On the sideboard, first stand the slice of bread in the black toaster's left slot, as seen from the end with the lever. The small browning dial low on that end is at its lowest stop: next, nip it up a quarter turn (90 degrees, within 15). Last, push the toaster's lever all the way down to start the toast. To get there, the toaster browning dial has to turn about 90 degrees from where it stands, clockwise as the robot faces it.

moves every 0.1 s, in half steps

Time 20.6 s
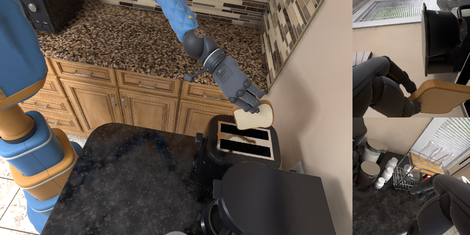C552 R428571287500600500559500419096t517487622i529606623m506607625r482607621e350522260 L558598336586548483502531595000t517467624i524445625m506456573r487459565e481562433

hold
hold
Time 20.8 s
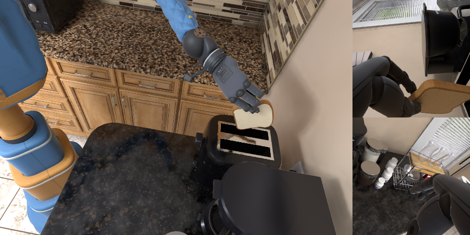C552 R428571287500600500559500419096t517487622i529606623m506607625r482607621e350522260 L558598336586548483502531595000t517467624i524445625m506456573r487459565e481562433

hold
hold
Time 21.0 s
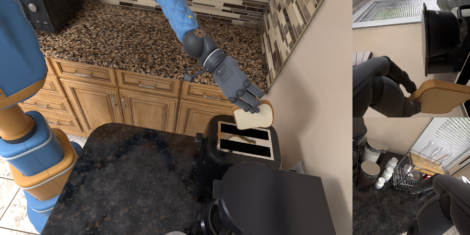C552 R428571287500600500559500419096t517487622i529606623m506607625r482607621e350522260 L558598336586548483502530595000t517467624i524445625m506456573r487459565e481562433

hold
hold
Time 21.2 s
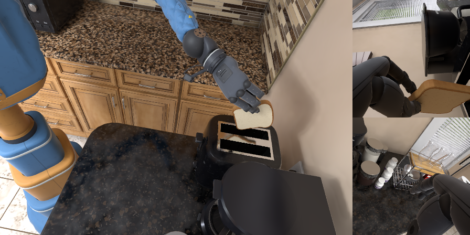C552 R428571287500600500559500419096t517487622i529606623m506607625r482607621e350522260 L558598336586548483502530595000t517467624i524445625m506456573r487459565e481562433

hold
hold
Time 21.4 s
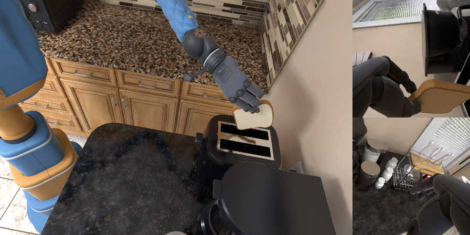C552 R428571287500600500559500419096t517487622i529606623m506607625r482607621e350522260 L558598336586548483502531595000t517467624i524445625m506456573r487459565e481562433

hold
L496512503496498503500
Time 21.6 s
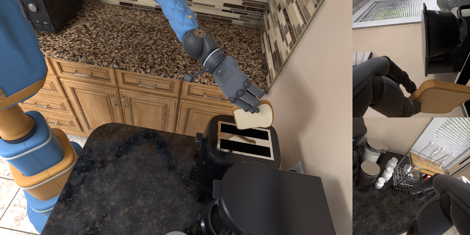C552 R428571287500600500559500419096t517487622i529606623m506607625r482607621e350522260 L558598336586548483502531595000t517467624i524445625m506456573r487459565e481562433

L498530504492496507500
L499542502495496511500
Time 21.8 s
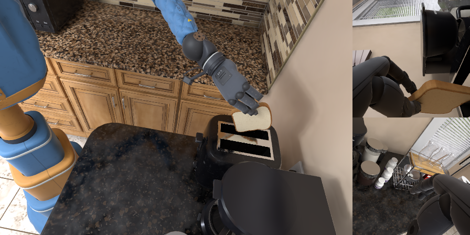C552 R428571287500600500559500419096t517487622i529606623m506607625r482607621e350522260 L558602336585550483500533594000t517467624i524445625m506456573r487459565e480566433

L502542501500498513500
L502540501501500516500
